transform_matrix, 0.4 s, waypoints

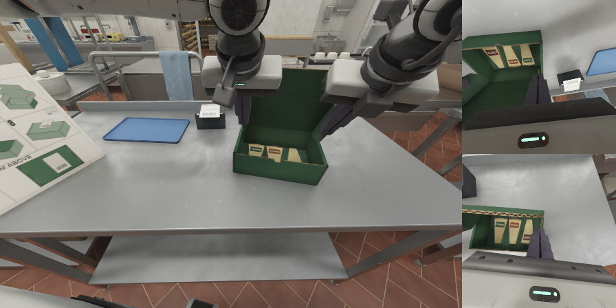R 516 -141 973, 52 0 -85, -5 -100 -3, 2. L 514 65 975, 53 1 -85, -7 100 -3, 2. Base. Head 13 41. Camera 152 18 1172, 73 16 -66, 22 -98 0
right matrix: 0.850 -0.053 0.524 0.516 -0.061 -0.998 -0.002 -0.141 0.523 -0.030 -0.852 0.973; gripper: 0.002
left matrix: -0.847 -0.073 0.526 0.514 -0.078 0.997 0.013 0.065 -0.526 -0.030 -0.850 0.975; gripper: 0.002
base: 0.000 0.000 0.000
head: 0.219 0.721

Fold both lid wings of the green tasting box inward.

right matrix: 0.637 -0.039 0.770 0.512 -0.053 -0.999 -0.007 -0.137 0.769 -0.036 -0.638 0.939; gripper: 0.020
left matrix: -0.635 -0.033 0.771 0.513 -0.046 0.999 0.005 0.070 -0.771 -0.033 -0.636 0.940; gripper: 0.000
